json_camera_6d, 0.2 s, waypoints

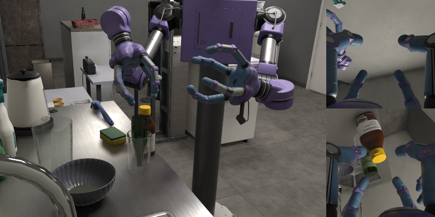R -69 -43 1028, 34 93 -13, 70 -34 -63, 86, tips 0 -52 179, 53 0 179, 0 53 179, -53 0 179. L 109 -105 891, -92 -23 -32, 14 56 -81, 101, tips 0 60 179, 61 0 179, 0 -60 179, -61 0 179. Camera 522, 2 -94 -34
{"right": {"position": [-0.069, -0.043, 1.028], "rotation": [0.628, -0.120, 0.769, 0.702, -0.340, -0.626], "gripper": 0.086, "thumb": [0.000, -0.052, 0.179], "index": [0.053, 0.000, 0.179], "middle": [0.000, 0.053, 0.179], "ring": [-0.053, 0.000, 0.179]}, "left": {"position": [0.109, -0.105, 0.891], "rotation": [-0.370, 0.792, 0.486, 0.138, 0.564, -0.814], "gripper": 0.101, "thumb": [0.000, 0.060, 0.179], "index": [0.061, 0.000, 0.179], "middle": [0.000, -0.060, 0.179], "ring": [-0.061, 0.000, 0.179]}}

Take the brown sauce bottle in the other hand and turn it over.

{"right": {"position": [-0.064, -0.011, 1.033], "rotation": [0.633, -0.131, 0.763, 0.722, -0.254, -0.643], "gripper": 0.068, "thumb": [0.000, -0.040, 0.179], "index": [0.040, 0.000, 0.179], "middle": [0.000, 0.041, 0.179], "ring": [-0.041, 0.000, 0.179]}, "left": {"position": [0.109, -0.106, 0.891], "rotation": [-0.370, 0.792, 0.486, 0.138, 0.564, -0.814], "gripper": 0.101, "thumb": [0.000, 0.060, 0.179], "index": [0.061, 0.000, 0.179], "middle": [0.000, -0.060, 0.179], "ring": [-0.061, 0.000, 0.179]}}
